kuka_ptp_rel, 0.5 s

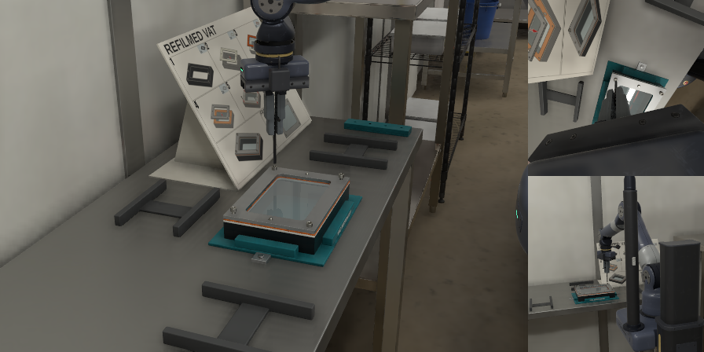R joints -12 46 64 0 69 68, 596 112 990, 0 0 -100, -83 -55 0, 4. Torso joints 533. Base. Camera 220 1150 1382, 33 -85 -40, -94 -35 -1

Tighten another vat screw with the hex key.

PTP_REL {A1 0.09, A2 -0.08, A3 0.15, A4 0.18, A5 -0.15, A6 -59.35}
GRIP(0.0)
